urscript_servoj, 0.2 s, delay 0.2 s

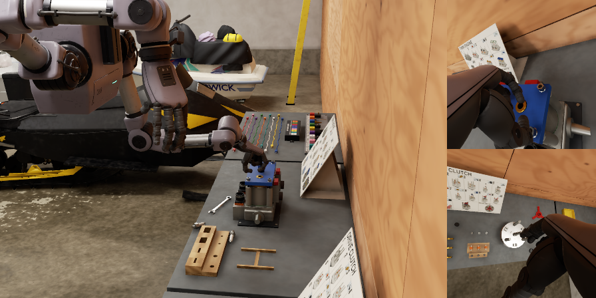R joints 1 118 97 -71 82 -137, 376 -456 1451, -40 23 -89, 71 -54 -46, 96, tips 15 -12 123, 26 105 124, 5 106 125, -16 106 122, -40 102 103. L joints 2 9 92 -16 -66 45, 482 396 1007, 0 0 -100, -77 -64 -1, 10, tips 16 -28 108, 22 -64 110, 5 -43 74, -11 -40 66, -27 -38 59. Torso joints 698. Base. Camera 667 -1426 1753, -16 93 -33, 99 16 -2
servoj([0.0139, 2.0620, 1.6972, -1.2328, 1.4318, -2.3958]) # right
rq_move(0) # right
set_thumb([0.015, -0.012, 0.123]) # right
set_index([0.026, 0.105, 0.124]) # right
set_middle([0.005, 0.106, 0.125]) # right
set_ring([-0.016, 0.106, 0.122]) # right
set_little([-0.040, 0.102, 0.103]) # right
servoj([0.0428, 0.1656, 1.6042, -0.2768, -1.1577, 0.7797]) # left
rq_move(227) # left
set_thumb([0.016, -0.028, 0.108]) # left
set_index([0.022, -0.064, 0.110]) # left
set_middle([0.005, -0.043, 0.074]) # left
set_ring([-0.011, -0.040, 0.066]) # left
set_little([-0.027, -0.038, 0.059]) # left
set_torso([0.698])
set_base([0.000, 0.000, 0.0000])

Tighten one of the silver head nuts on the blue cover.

servoj([0.0189, 2.0562, 1.6999, -1.2388, 1.4399, -2.3948]) # right
servoj([0.0372, 0.1650, 1.6088, -0.2763, -1.1603, 0.7792]) # left
rq_move(228) # left
set_middle([0.005, -0.044, 0.074]) # left
set_base([0.085, 0.017, -0.0035])
